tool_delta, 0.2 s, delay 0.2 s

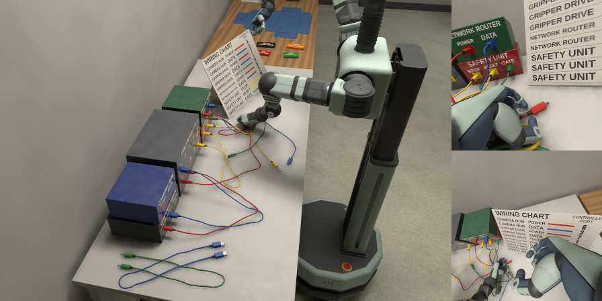R 134 711 1645, -8 53 -85, -56 68 48, 15, tips 14 20 91, 14 59 91, 5 36 62, -8 34 56. L 86 1064 1460, -5 83 56, 100 0 10, 12, tips 14 -22 91, 15 -57 91, 5 -36 62, -8 -34 56. Base. Camera 1867, -1 65 76, 100 1 0

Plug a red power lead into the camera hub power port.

R500500500500500500501t500500499i500500500m500500500r500500500 L498500502500500500501t500501499i500500500m500500500r500500500 B500500500
